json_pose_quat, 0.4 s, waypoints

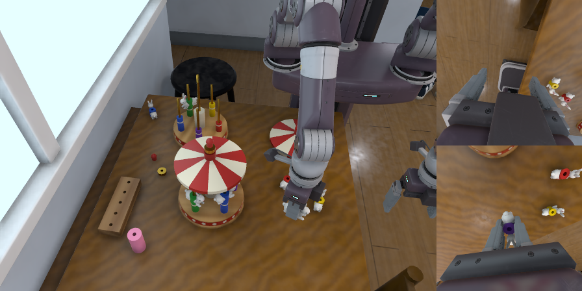R 520 -135 137, 1 0 -100, -93 36 -1, 24. L 467 145 126, 0 0 -100, 0 -100 0, 94. Base. Camera 982 -248 829, -67 -11 -73, -16 99 0
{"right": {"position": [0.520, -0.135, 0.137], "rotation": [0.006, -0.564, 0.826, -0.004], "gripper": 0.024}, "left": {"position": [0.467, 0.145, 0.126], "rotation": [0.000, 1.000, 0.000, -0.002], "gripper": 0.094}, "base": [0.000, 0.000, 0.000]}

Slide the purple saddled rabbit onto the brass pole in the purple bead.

{"right": {"position": [0.435, -0.180, 0.187], "rotation": [-0.001, -0.616, 0.788, 0.000], "gripper": 0.000}, "left": {"rotation": [-0.001, 1.000, 0.000, -0.001]}}
